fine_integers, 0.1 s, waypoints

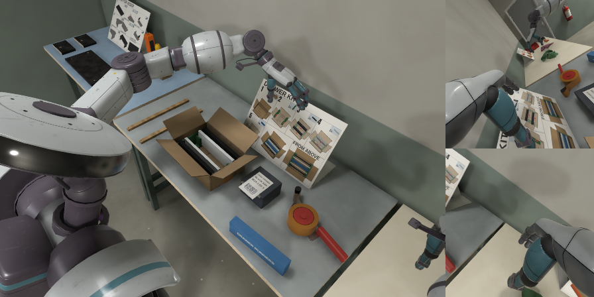R 757 -495 237, 0 2 -100, 100 10 1, 85, tips 21 5 153, 30 110 155, 6 110 155. L 892 138 299, 16 -23 -96, -18 95 -26, 119, tips 21 14 152, 30 -130 153, 6 -130 154. Base. Camera 92 -436 1009, 45 54 -71, 76 -65 0
75717,-49487,23650,-21056,-23186,-252,8455,2139,534,15333,3007,11041,15457,592,11016,15460,89240,13774,29920,-2977,29691,-3731,11900,2114,1406,15171,2999,-12961,15339,558,-12972,15447,0,0,0

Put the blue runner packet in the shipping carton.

75708,-49525,23642,-21072,-23148,-265,8562,2147,492,15337,3006,11055,15457,596,11126,15462,89215,13755,29929,-3055,29656,-3682,11900,2127,1331,15196,2995,-12923,15335,561,-12965,15441,-591,908,-2
